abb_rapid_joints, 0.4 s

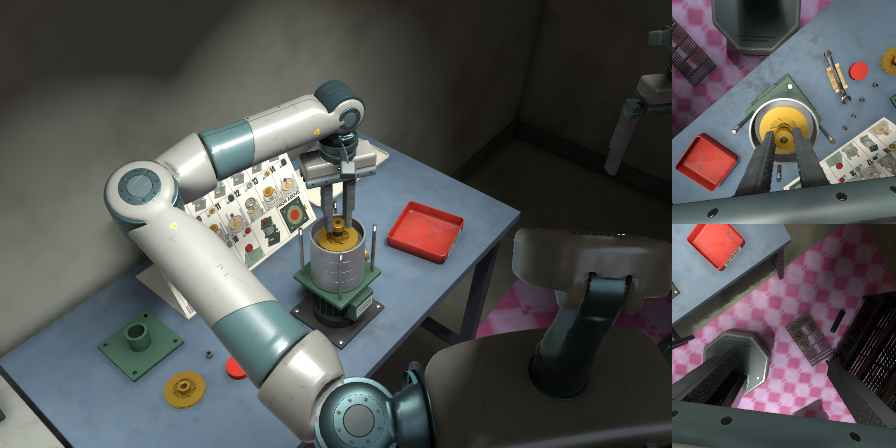R joints 147 55 -114 108 -53 104 -130, 455 -345 418, 1 0 -100, 0 -100 0, 128. L joints 113 41 -93 111 -70 95 -99, 533 194 272, 0 0 -100, -19 98 0, 26. Torso joints 618. Base. Camera -313 318 1088, 71 -10 -69, -14 -99 0
T_ROB_R: MoveAbsJ [147.3,55.3,-113.8,107.6,-53.4,104.3,-129.8], vmax, fine, tool0;
T_ROB_R: g_MoveTo 128.0;
T_ROB_L: MoveAbsJ [113.3,41.3,-93.2,110.6,-69.6,95.1,-99.4], vmax, fine, tool0;
T_ROB_L: g_MoveTo 26.1;
Set_torso [618.2];
Set_base [0.0,0.0,0.0];

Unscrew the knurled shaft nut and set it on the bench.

T_ROB_L: MoveAbsJ [118.8,40.8,-101.0,110.5,-67.1,90.2,-35.7], vmax, fine, tool0;
T_ROB_L: g_MoveTo 0.1;
